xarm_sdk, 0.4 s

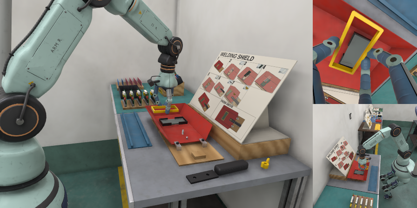R 476 120 106, -3 10 -99, 27 96 9, 36, tips 0 -56 148, 9 7 148, -9 6 148. Base. Camera 29 -589 390, 48 82 -32, 87 -50 1
arm.set_servo_cartesian([476.3, 119.7, 106.3, 174.7, -3.1, 164.8])
arm.set_gripper_position(214)
arm.move_thumb(0.0, -55.8, 147.9)
arm.move_index(9.2, 6.6, 148.3)
arm.move_middle(-8.6, 6.4, 147.8)
base.move(0.0, 0.0, 0.0)

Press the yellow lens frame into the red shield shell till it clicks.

arm.set_servo_cartesian([523.4, 135.1, 71.0, 173.1, -3.1, 164.8])
arm.set_gripper_position(127)
arm.move_thumb(0.0, -45.2, 147.7)
arm.move_index(6.2, -0.2, 145.9)
arm.move_middle(-5.1, -1.4, 144.8)
base.move(0.0, 0.1, 0.0)
